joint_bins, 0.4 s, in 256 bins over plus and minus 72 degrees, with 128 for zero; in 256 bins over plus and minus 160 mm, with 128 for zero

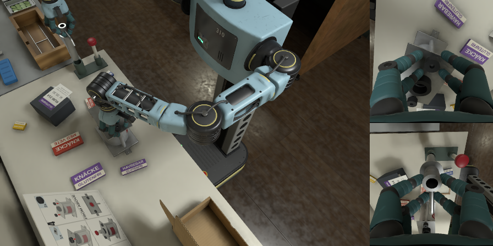R joints 114 73 -108 87 -83 96 13, 474 -451 1115, 0 0 -100, -100 0 0, 21, tips 18 -18 129, 19 19 130, -19 10 130, -19 -10 131. L joints 85 7 -90 71 86 -88 -91, 504 -23 1009, 0 1 -100, 91 41 0, 28, tips 18 23 131, 19 -21 131, -19 -22 131, -19 21 131. Torso joints 778. Base. Camera 611 480 1839, -32 -39 -86, -81 59 3

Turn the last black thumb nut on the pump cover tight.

128 128 128 127 128 128 128 15 128 128 128 128 128 128 128 128 128 128 128 128 127 129 129 128 127 128 204 72 128 127 128 128 128 128 128 129 128 128 128 128 128 128 128 128
